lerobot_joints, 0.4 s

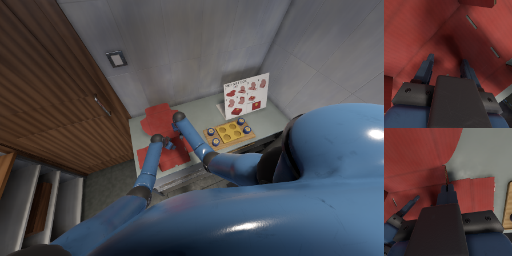R joints -12 19 74 -3 -80 12, 596 -115 87, 25 -1 -97, 2 -100 1, 3. L joints -23 16 65 11 -65 -34, 534 -20 19, 20 -28 -94, -81 -59 0, 60. Torso joints 785. Base. Camera 91 -24 897, 51 -19 -84, -35 -94 0
{"right_j1.pos": -12.4, "right_j2.pos": 19.4, "right_j3.pos": 74.2, "right_j4.pos": -3.4, "right_j5.pos": -79.9, "right_j6.pos": 11.6, "right_grip.pos": 3, "left_j1.pos": -23.0, "left_j2.pos": 16.3, "left_j3.pos": 65.2, "left_j4.pos": 11.2, "left_j5.pos": -64.5, "left_j6.pos": -34.0, "left_grip.pos": 64, "t1.pos": 784.8, "forward.pos": 0.0, "left.pos": 0.0, "turn_left.pos": 0.0}

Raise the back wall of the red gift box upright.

{"right_j1.pos": -13.3, "right_j2.pos": 13.8, "right_j3.pos": 79.3, "right_j4.pos": -2.9, "right_j5.pos": -80.5, "right_j6.pos": 11.9, "right_grip.pos": 4, "left_j1.pos": -23.0, "left_j2.pos": 17.1, "left_j3.pos": 61.5, "left_j4.pos": 11.4, "left_j5.pos": -61.8, "left_j6.pos": -34.4, "left_grip.pos": 64, "t1.pos": 783.7, "forward.pos": -0.1, "left.pos": 0.0, "turn_left.pos": 0.0}
